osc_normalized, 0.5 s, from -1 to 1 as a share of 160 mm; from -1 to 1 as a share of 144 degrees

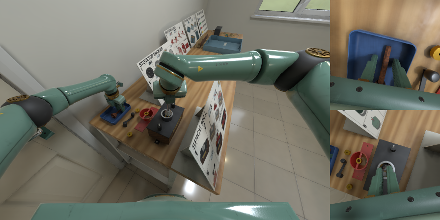R 475 -17 1077, 43 1 -90, 6 -100 2, 9. L 593 279 878, 3 -2 -100, -46 -89 0, 32. Base. Head 0 49. Camera 131 0 1408, 65 0 -76, 0 -100 0

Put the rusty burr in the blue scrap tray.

[0.016, 0.021, -0.120, 0.005, 0.000, -0.003, 1.00, 0.000, 0.000, 0.000, 0.000, 0.000, 0.000, 0.41, 0.000, 0.000, 0.000, 0.000, 0.000]
